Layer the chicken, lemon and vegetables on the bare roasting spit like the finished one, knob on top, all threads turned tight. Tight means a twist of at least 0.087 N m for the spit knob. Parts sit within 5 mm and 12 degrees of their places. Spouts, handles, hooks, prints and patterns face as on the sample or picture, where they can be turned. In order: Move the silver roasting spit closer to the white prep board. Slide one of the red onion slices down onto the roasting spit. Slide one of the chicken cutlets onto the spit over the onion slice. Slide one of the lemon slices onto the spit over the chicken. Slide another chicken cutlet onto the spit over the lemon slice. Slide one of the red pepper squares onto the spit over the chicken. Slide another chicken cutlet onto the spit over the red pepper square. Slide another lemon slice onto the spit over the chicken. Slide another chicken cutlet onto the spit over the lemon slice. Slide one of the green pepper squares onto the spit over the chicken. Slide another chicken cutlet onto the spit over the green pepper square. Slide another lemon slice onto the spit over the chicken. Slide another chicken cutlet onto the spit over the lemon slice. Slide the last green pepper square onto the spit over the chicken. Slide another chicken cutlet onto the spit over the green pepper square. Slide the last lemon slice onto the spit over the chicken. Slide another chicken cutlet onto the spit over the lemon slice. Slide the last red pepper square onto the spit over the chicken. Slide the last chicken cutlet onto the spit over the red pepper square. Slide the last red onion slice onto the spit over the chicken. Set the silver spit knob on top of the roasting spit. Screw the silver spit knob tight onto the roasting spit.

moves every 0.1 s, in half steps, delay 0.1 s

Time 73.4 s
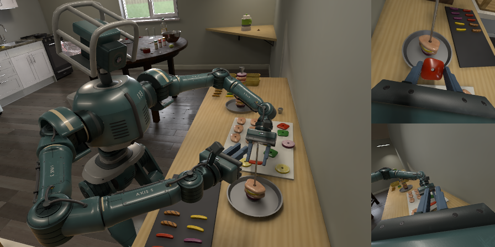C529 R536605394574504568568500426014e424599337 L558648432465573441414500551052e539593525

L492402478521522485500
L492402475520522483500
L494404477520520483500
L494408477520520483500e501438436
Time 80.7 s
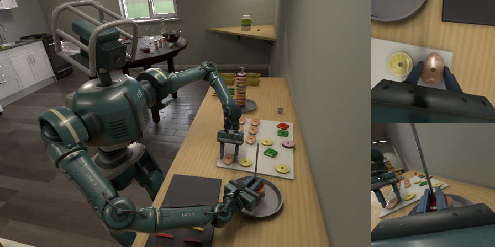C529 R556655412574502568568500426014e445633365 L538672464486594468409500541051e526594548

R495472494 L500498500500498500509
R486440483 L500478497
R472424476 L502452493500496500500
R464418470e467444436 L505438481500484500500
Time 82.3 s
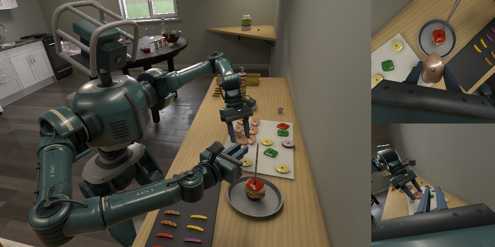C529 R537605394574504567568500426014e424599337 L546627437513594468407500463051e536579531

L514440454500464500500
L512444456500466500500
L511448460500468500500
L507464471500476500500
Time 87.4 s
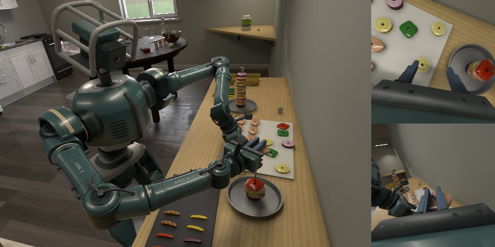C529 R556615411574503568568499426014e445607351 L555656452548588493484500401070e538583526

R501620502 L516552531499484496500
R501620502e499572533 L510534521500490497500
R501612502e500562534 L506516508
R501602502e500554534
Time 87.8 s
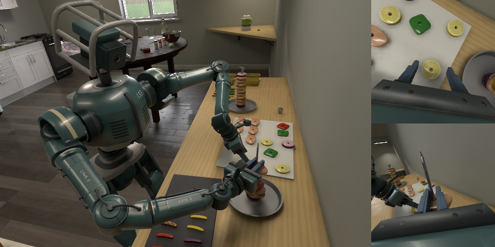C529 R556637411573503568568500427014e444622357 L557666458550586498495500400070e538589527

R500584500500502500500e502542530 L502500499
R500568500e501532526
R501556502e502524522
R501546502e503518519
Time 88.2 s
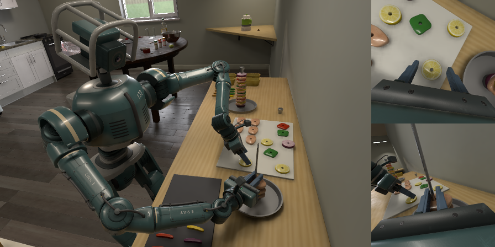C529 R556651412574502567567499426014e444631364 L557666458551586498495500400070e538589527

R500536500498500504500e502512512
R499536498
hold
hold
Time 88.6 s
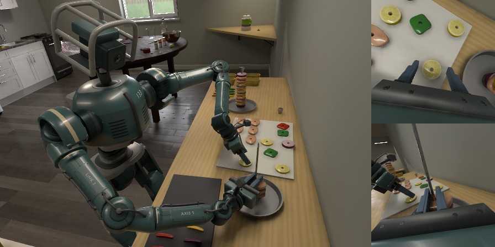C529 R556652412574501568568499426014e445632365 L557666458551586497495500400070e538589527

hold
hold
L504502499
L506502498
hold
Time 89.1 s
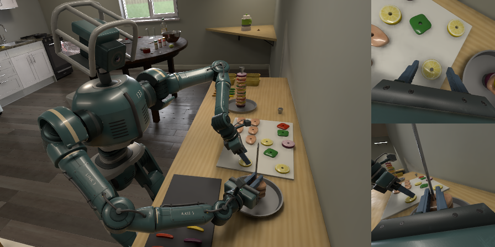C529 R556652412574501568568499426014e445632365 L557666458551586498495500400070e538589527

hold
hold
L503518500500498500497
L503534500500498500496
L503536500500500503500
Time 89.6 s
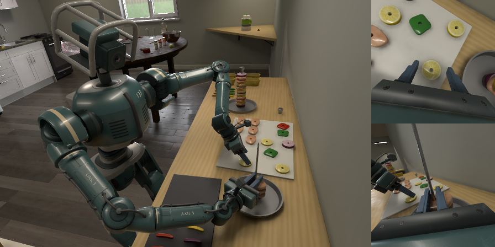C529 R556652412574501568568499426014e445632365 L558667458551586498496500400067e539589527

L503524500500500503497
L503514500500500500500
L502506499500500500497
hold
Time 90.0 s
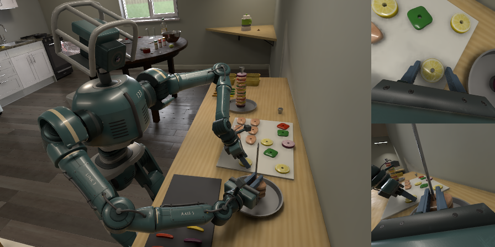C529 R556652412574501568568499426014e445632365 L558672458551586498496500400060e539591525

hold
L504504499500500500497
hold
hold
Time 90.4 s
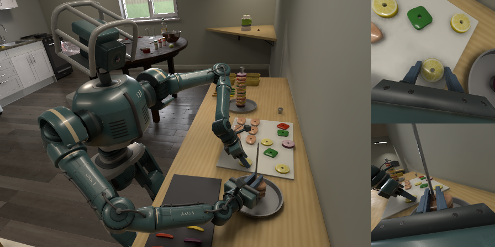C529 R556652412574501568568499426014e445632365 L558672458551586498496500400058e539591525

hold
hold
hold
R497514497 L503482497e498484504
R496492495 L502456496500502500500
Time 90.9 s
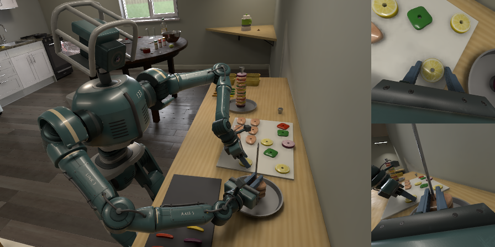C529 R556652412574501568568499426014e445632365 L558671458550586498496500400058e539591525

R487462487 L498432478500514500500
R478430480 L492418462500526500500
R470420473 L490412454500534500500
R466418469 L490412451500534500500e496460501
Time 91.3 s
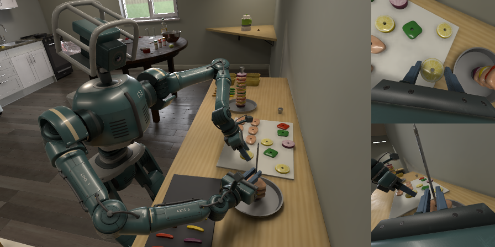C529 R552640408574503567567500426014e440625355 L557653451549586489479500402058e538584528

R463418466 L490414448500534500500
R460414465 L488412445500534500500
R462414467 L489416447500534500500
R463418468 L489416447500534500500
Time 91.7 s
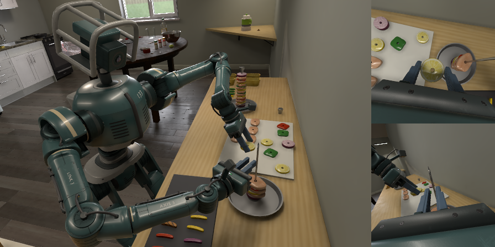C529 R545623401574503567567500426014e434616346 L555637441546586479458500409058e538578526

R467426470e466438469 L488416445500534500500e498462478
R471434472e471442475 L488418445500534500500e497460474
R478450480e476462484 L489422447500532500500
R487472487e485480492 L490434454500528500500
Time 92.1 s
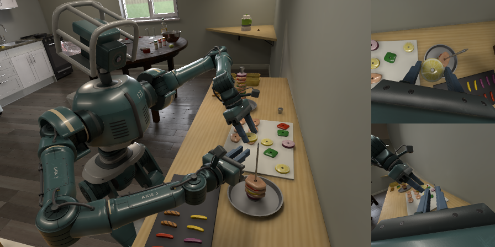C529 R537607395574503567567500426014e425601338 L552616427538587467434500425058e537568520

R495486494e495492497 L492452465500520500500
Re496498498 L495472478500512500500
L498488491500506500500
hold
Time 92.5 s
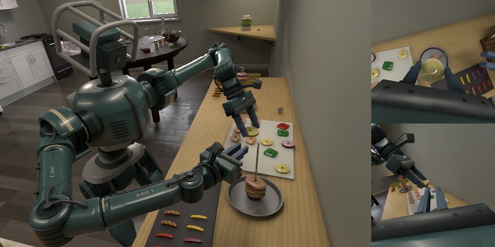C529 R537605394574503567567500426014e424600337 L551609422534587463426500433058e537566517

hold
hold
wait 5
L498500501
hold
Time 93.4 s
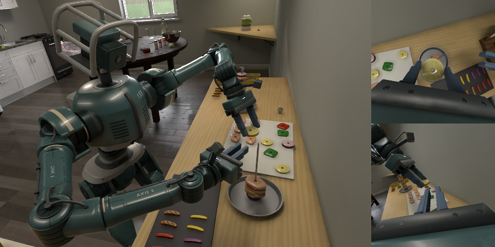C529 R537605394574503567567500426014e424600338 L551609422534587463426500433058e537566517

hold
hold
L503500482
L509500464
L512502448
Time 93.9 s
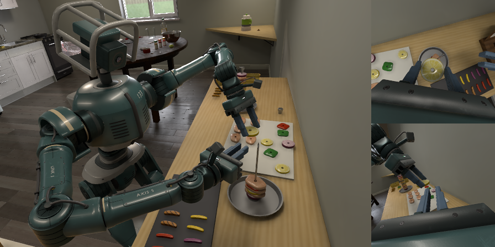C529 R537605394574503567567500426014e424600338 L551609421534587463426500432058e537565516

L515504446
L511506457
L505510472
L504512486
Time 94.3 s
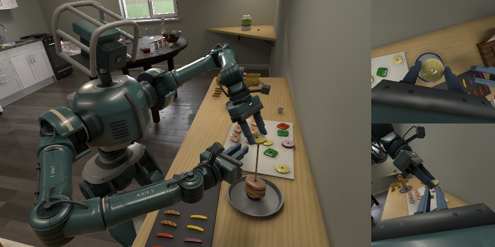C529 R537605394574503567567500426014e424600338 L554610410534587463426500433058e538565504

L502514496
hold
hold
hold
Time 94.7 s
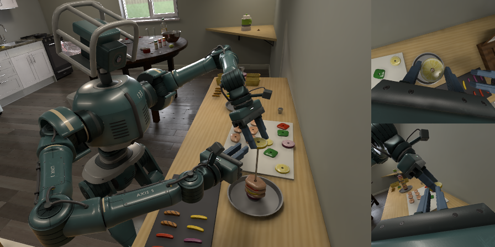C529 R537605394574503567567500426014e424600338 L554612409534587463426500433058e539565504

hold
L500502500500500500508
L500504500
hold
L500498500
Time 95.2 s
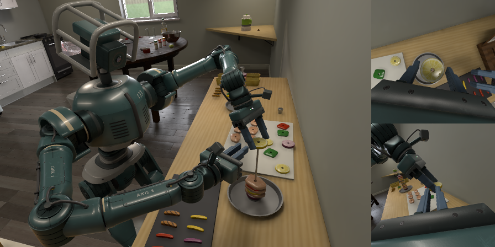C529 R537605394574503567567500426014e424600338 L554613409534587463426500433066e539566504

L498480501
L494462505
L475466521500506500500
R503500503 L458482540501512502500
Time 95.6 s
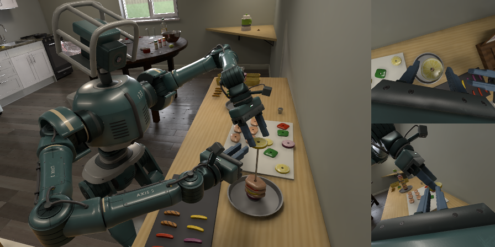C529 R537605394574503567567500426014e424600338 L553609409534587463426500433066e538564504

R518498519 L453506565503518503500e494506568
R538498536 L457526586504522502500
R557498552498500501500 L478546595505524503500
R567498561 L498558593504526505500
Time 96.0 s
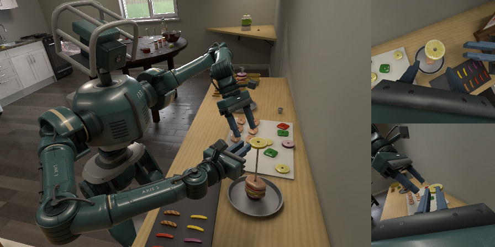C529 R541605398574503567567500426014e429600340 L544609422528587461418500442066e537566518

R564502558500500500500 L511564590504524505500
R555510550 L513564591505524503500
R537522532 L513564591506524500500
R517536514 L513564591504524502500
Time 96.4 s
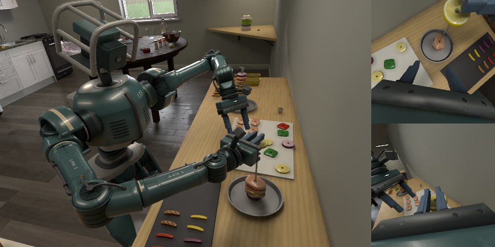C529 R555606411574503568568500426014e445602350 L545624445518589459408500461066e529582544

R505548503 L513564591505526503500
R501558502 L514562588506526500500
R500582500 L515564589506524500500
R502602499 L516564591506524500500
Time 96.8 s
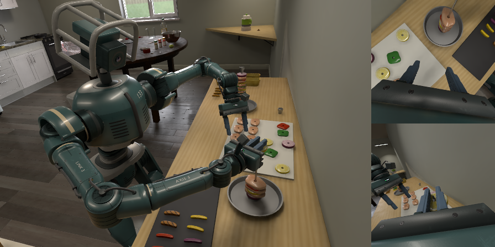C529 R557615412574503567568500426014e446608352 L547636462510591459403500476066e520590556

R502612499 L516564591506524500500e444530539
R502614499 L516564591506524500500e449528535
R502600499 L515562589506524500500e455522527
R499584498 L516564591506526500500e461514522
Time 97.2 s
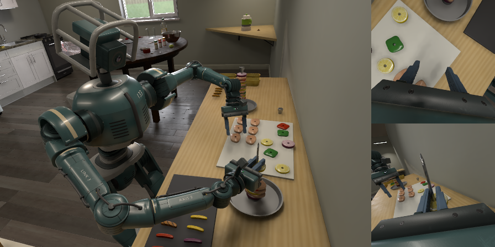C529 R557639412573503568568500426015e445626359 L551651485501592462400500496066e505598567

R499560498 L515560586504524499500e469510516
R502542499 L514556579504522499500e476504512
R502522499 L512540558504516499500e485506507
L507524536503510500500e493502504
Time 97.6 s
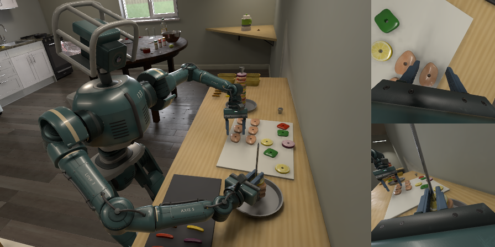C529 R557650412573503568568500426014e445631363 L553664503495594465401500513066e499600569

L503512516
hold
L502500499502500499500
hold
